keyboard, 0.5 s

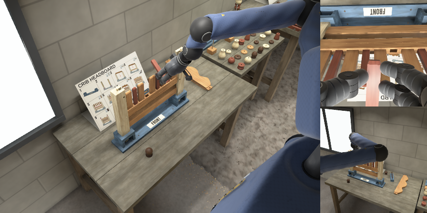R 32 811 931, -37 85 38, -75 -3 -66, 15, tips 0 -19 176, 15 18 178, -15 18 177. Base. Camera 1889, 1 74 68, 100 -1 0

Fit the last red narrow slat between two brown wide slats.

> a6 f4 s2 k3 e11 j11 x15
